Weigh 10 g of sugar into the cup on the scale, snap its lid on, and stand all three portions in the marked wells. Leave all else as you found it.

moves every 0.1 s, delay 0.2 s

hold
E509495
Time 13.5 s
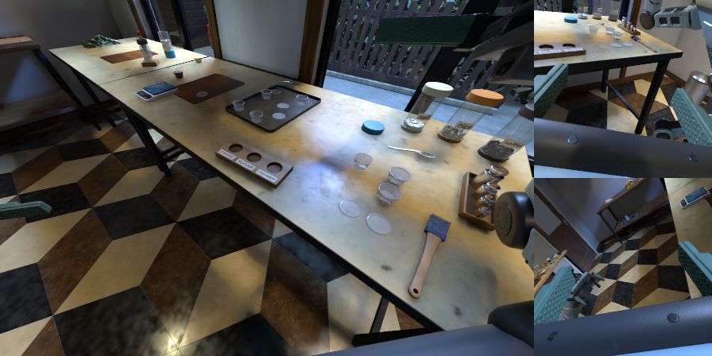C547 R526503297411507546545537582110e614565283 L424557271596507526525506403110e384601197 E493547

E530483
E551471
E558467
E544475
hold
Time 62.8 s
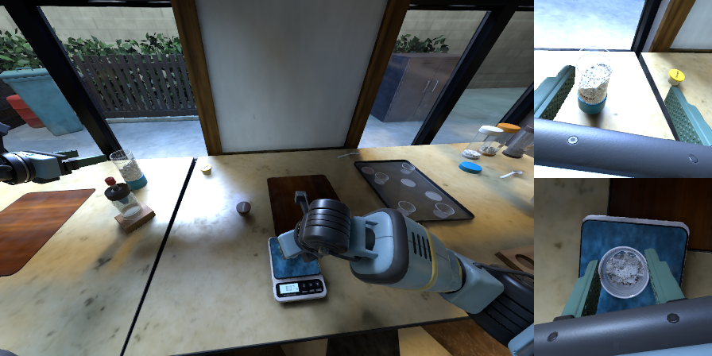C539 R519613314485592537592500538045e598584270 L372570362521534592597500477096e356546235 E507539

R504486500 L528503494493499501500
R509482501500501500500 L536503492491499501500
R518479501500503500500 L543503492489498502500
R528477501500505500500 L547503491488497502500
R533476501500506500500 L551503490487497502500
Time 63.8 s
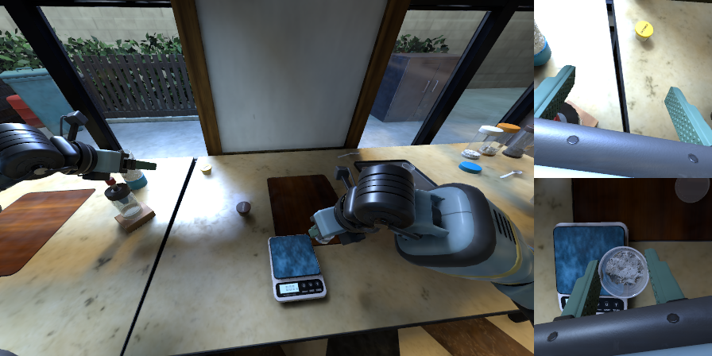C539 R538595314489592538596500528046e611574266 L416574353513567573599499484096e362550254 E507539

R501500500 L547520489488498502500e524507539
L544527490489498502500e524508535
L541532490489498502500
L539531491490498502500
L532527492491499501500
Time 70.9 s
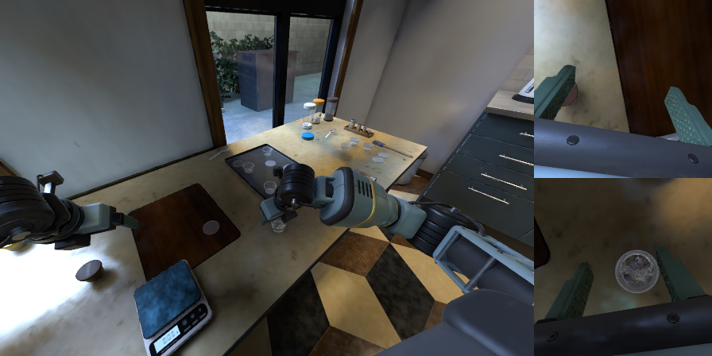C539 R501612339479591535585500552068e586581304 L408594313485587547595500531096e370557227 E483539

R446499498501491501500
R445499499501491501500
R446499498501491501500
R448499498501491501500
R457500498501492501500
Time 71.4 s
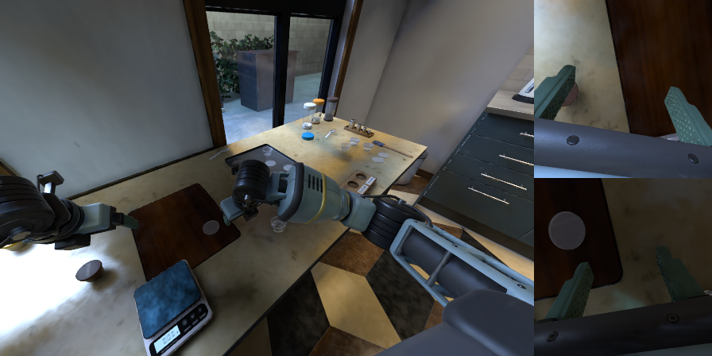C539 R472611338472591532576500566068e561580307 L408594313485587547595500531096e370557226 E483539

R470500499501495501500
R483500500500497501500
R493499500
hold
hold
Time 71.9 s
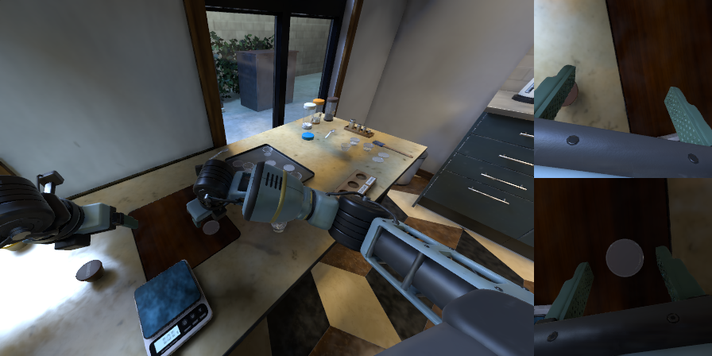C539 R457611337469590530569500572068e549578306 L408594313485587547595500531096e370557226 E483539

hold
R500504501
R499509501
R498515502
R497520503501500500500
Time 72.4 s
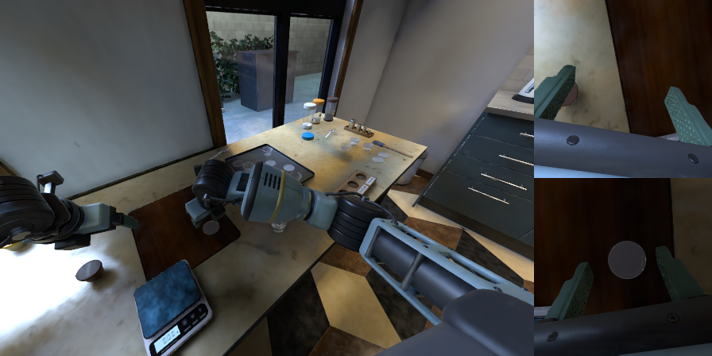C539 R457613337469590530569500572068e549578306 L408594313485587547595500531096e370557226 E483539

R497522503
R497520502
R498515501
R499510501
hold
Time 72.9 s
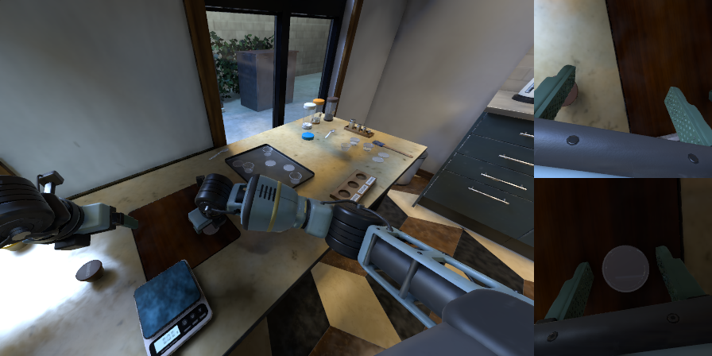C539 R455623339469590530569500572068e548582304 L408594313485587547595500531096e370557226 E483539

hold
R500500500500501500479
hold
hold
hold
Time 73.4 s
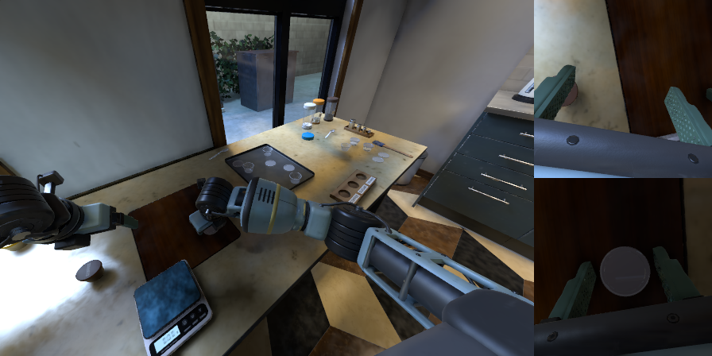C539 R455624339469590531570500571052e548583303 L408594313485587547595500531096e370557226 E483539

hold
R500500500500500500493
R500500500500500500504
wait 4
R500496500
R502491500
R508486499500501500500
R516484498500503500500
R530486497500505500500
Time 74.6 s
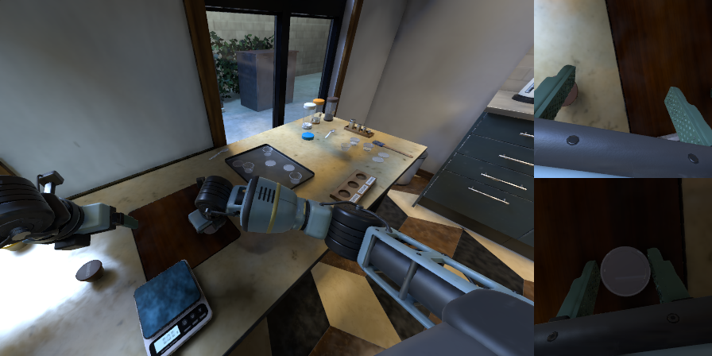C539 R457620339469590531570500571051e549582304 L408594313485587547595500531096e371557226 E483539

R542489495500506500500
R549492493500507500500
R550492493500507499500e544499502
R550493493499507499500
R550493493499507500500
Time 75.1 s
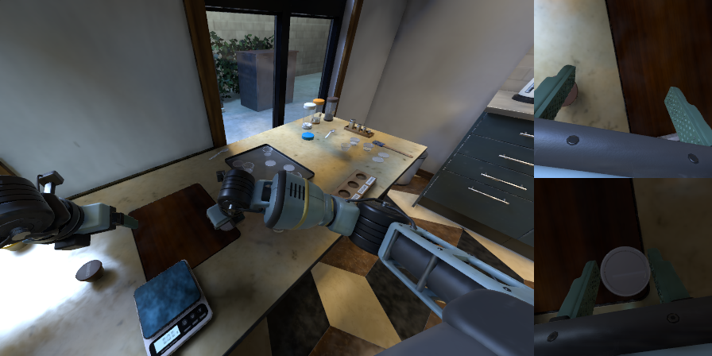C539 R476614336472589535577500563051e569582306 L408594313485587547595500531096e370557226 E483539

R552493493499508500500
R552492493500508499500
R549493493500507499500
R543494494500506499500
R532496496499505499500
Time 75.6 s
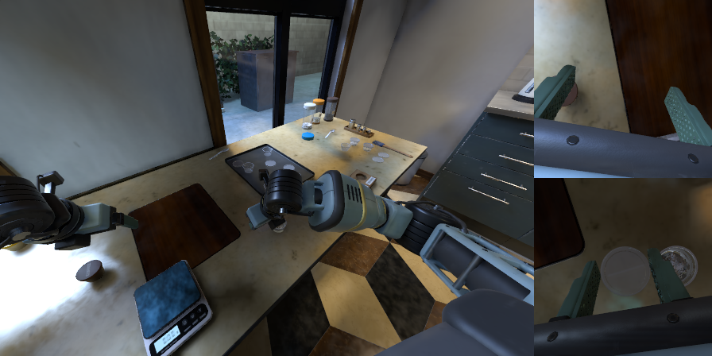C539 R503610332477589538585499552051e592581302 L408594313485587547595500531096e370557226 E483539

R520497498499503500500
R510499499
hold
hold
hold
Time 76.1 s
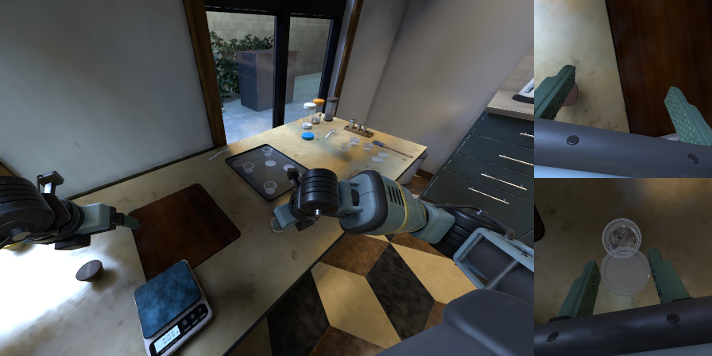C539 R516608331480590539588500547051e601580299 L408594313485587547595500531096e370557226 E483539

hold
R497502504
R495505509
R492507515
R490509518
R492510516
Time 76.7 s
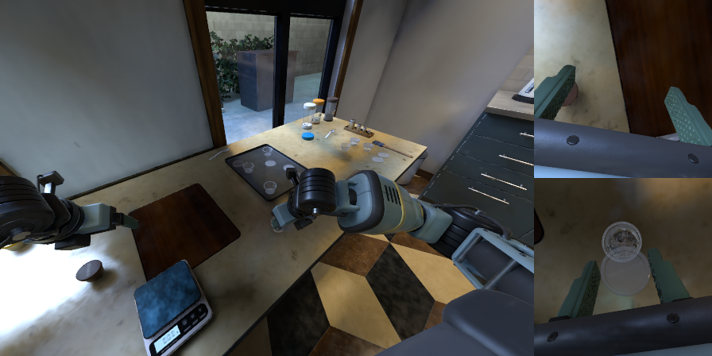C539 R514610333480590539588500547051e599580300 L408594313485587547595500531096e370557226 E483539

R494511511
R497511505
R499510501
R500509500
R500508500
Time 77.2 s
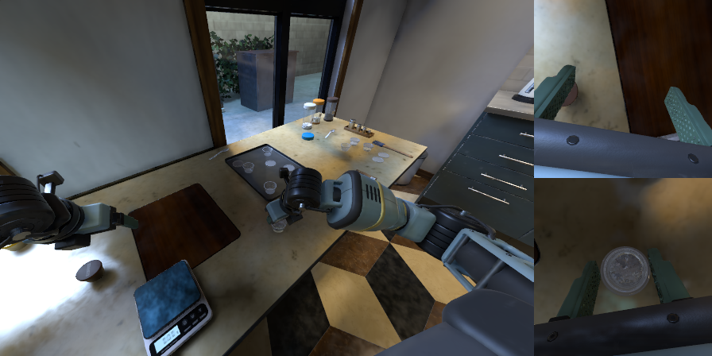C539 R511615339480590539588500547051e596582300 L408594313485587547595500531096e370557226 E483539

R500506499
R500508499
hold
hold
hold
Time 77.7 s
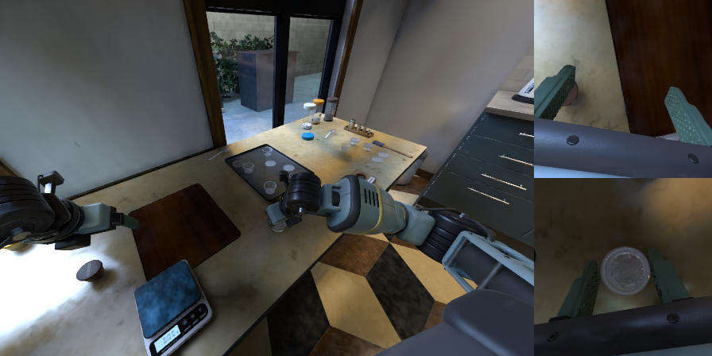C539 R511617340479589540588500547051e596583300 L408594313485587547595500531096e370557227 E483539

R500509499499500499490
R500511499
R500511499
R500513499
hold
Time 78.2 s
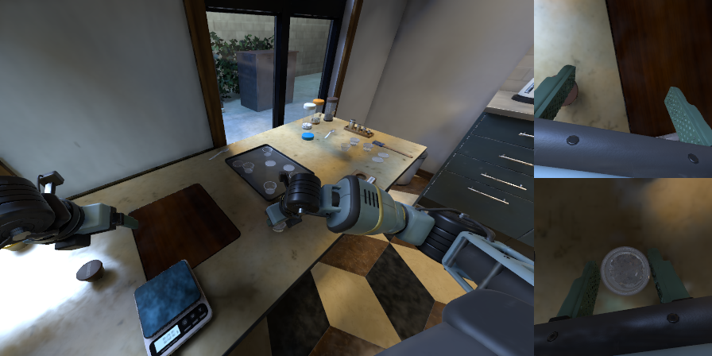C539 R511617340479589540588499547051e596583300 L408594314485587547595500531096e370557227 E483539

hold
R500509499
R500505499
R501497500e500494503
R503488501499501500500
R511481505500503500500
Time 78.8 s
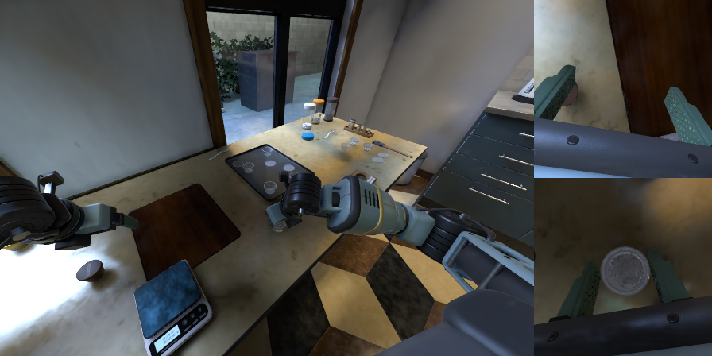C539 R511617340480590540588499547051e597582300 L408594313485587547595500531096e370557226 E483539

R521483510500505500500
R534489516500508500500
R544493521500510500500
R547495522500511500500
R547496522500511499500
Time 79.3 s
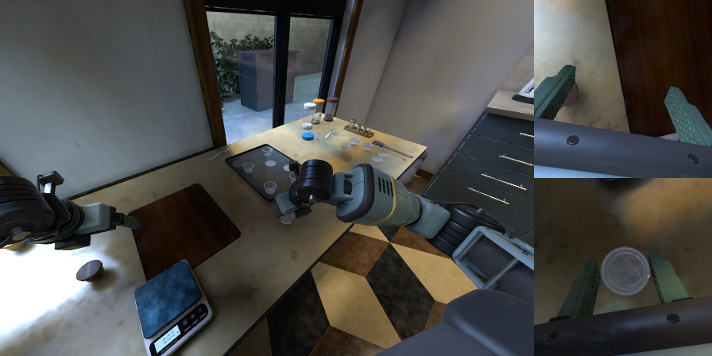C539 R523610345483590541592500538051e606577298 L408594313485587547595500531096e370557226 E483539

R548496523500511499500
R548496523500511500500
R548496522500511500500
R548496522500511499500
R548496523501511499500e517487490
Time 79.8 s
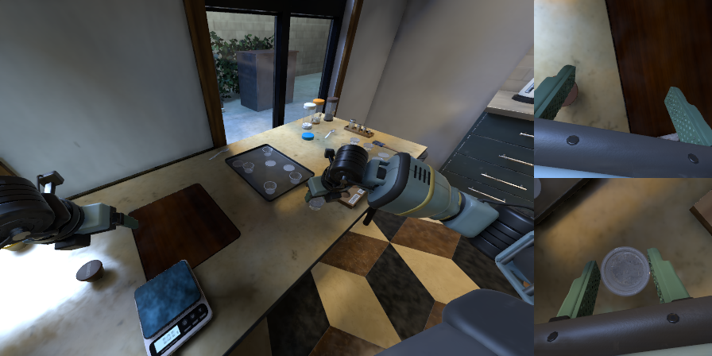C539 R551607358493590543599500517051e618572292 L408594313485587547595500531096e370557226 E483539

R548496523501511500500
R549495523500512500500
R549496522500512500500
R546496521500510500500
R542496519500509499500
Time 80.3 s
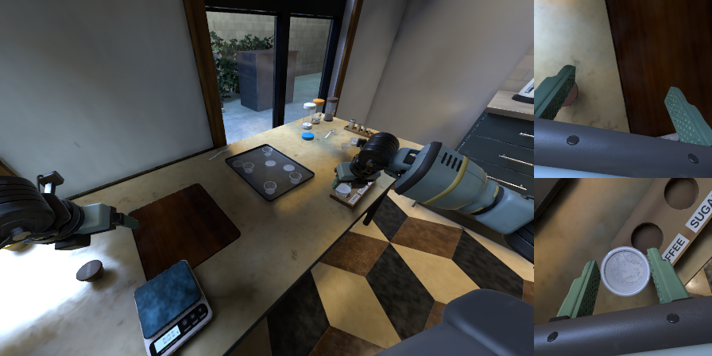C539 R575605369502590544600499497051e626567287 L408594313485587547595500531096e370557226 E483539

R531497515501507499500
R520498510501505500500
R510499504500503500500
hold
R500500500
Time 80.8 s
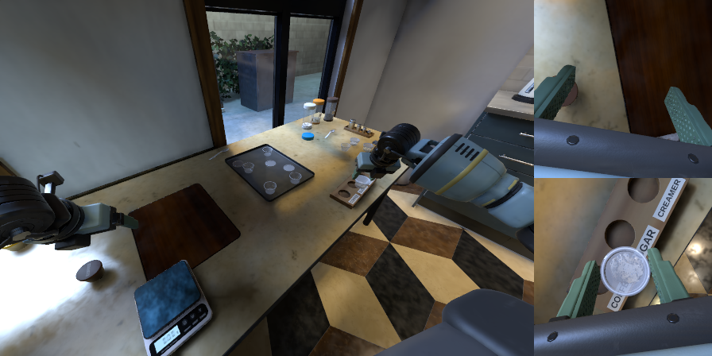C539 R592604377508590543599499484051e627565286 L408594313485587547595500531096e370557226 E483539

hold
hold
hold
R499501504
R499503510
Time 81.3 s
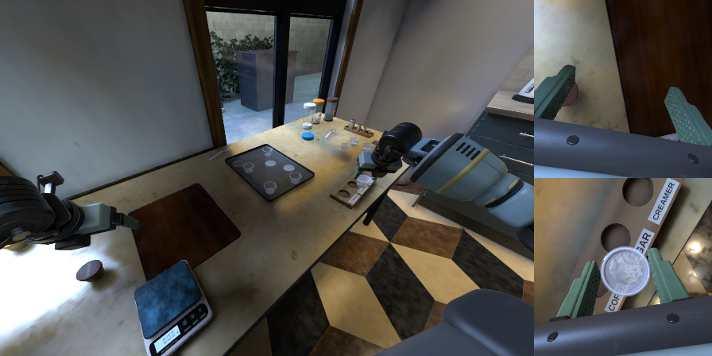C539 R593604377508590543599499484051e627565286 L408594313485587547595500531096e370557226 E483539

R498506517
R498508521
R499510520
R499512517
R499514510
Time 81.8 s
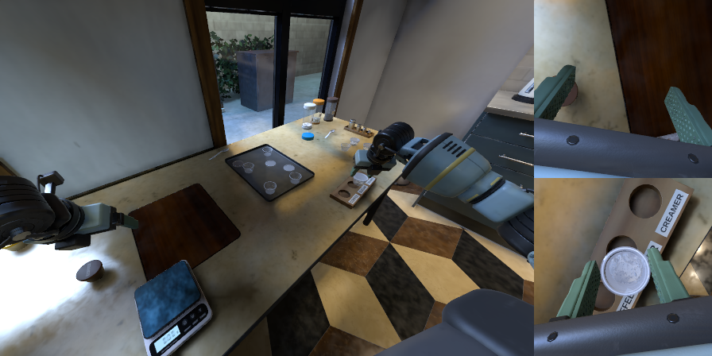C539 R592607384508590543599499484051e620567292 L408594313485587547595500531096e370557226 E483539

R500515504
R501514500
R500511500
R500508500
R500506499
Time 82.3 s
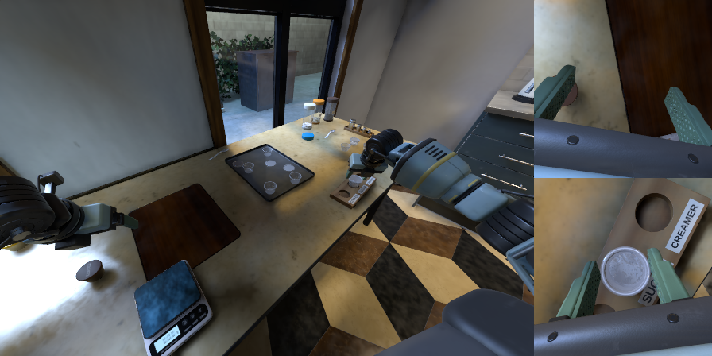C539 R592614388508590543599499484051e618570293 L408594313485587547595500531096e370557226 E483539

R500503499
R500501500
hold
hold
R500501500500500500512
hold
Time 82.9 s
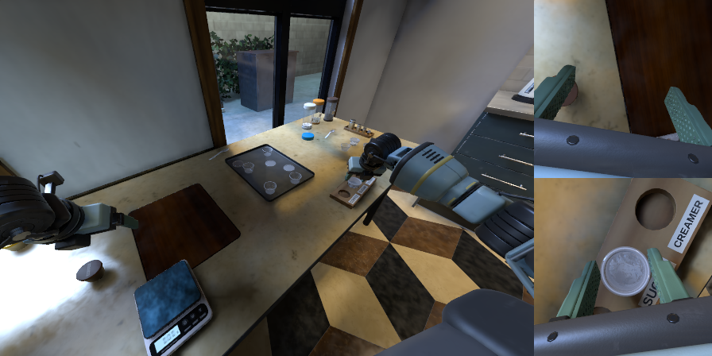C539 R592616388508590543599499484051e618571293 L408594313485587547595500531096e370557227 E483539

hold
hold
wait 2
R500497500
R500492500
R500483499
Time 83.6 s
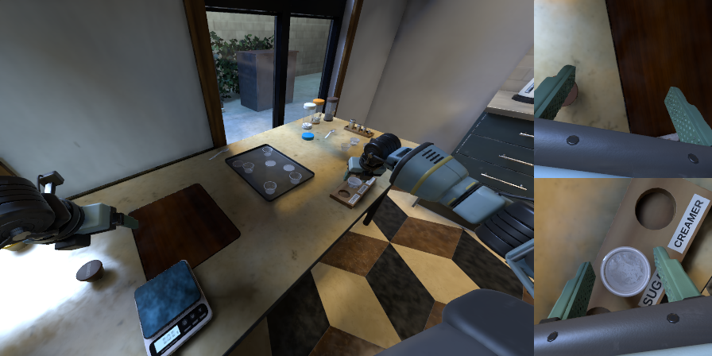C539 R592616388508590543599499484063e618571293 L408594313485587547595500531096e370557226 E483539

R499473496
R498466491
R498463485
R498468483
R498477486
